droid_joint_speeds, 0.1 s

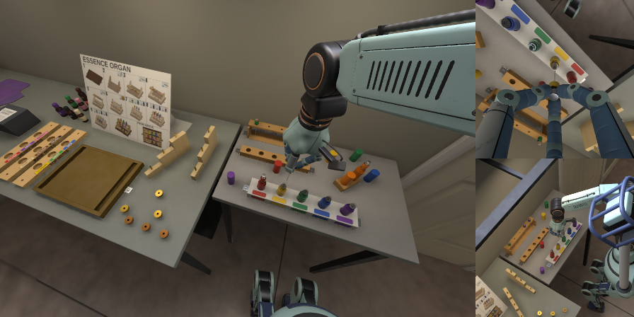R joints -21 -6 112 -4 65 -71, 335 121 205, 1 0 -100, -6 100 0, 7, tips 0 -13 146, 10 5 145, -10 5 146. Torso joints 203. Base. Camera 49 222 592, 58 10 -81, 16 -99 0

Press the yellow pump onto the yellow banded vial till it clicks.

[0.00, 0.07, 0.09, -0.01, -0.15, 0.02, 1.00, 0.000, 0.000, 0.000, 0.000, 0.000, 0.000, 0.000, 0.000, 0.000, 0.000, 0.000, 0.000, 0.00]
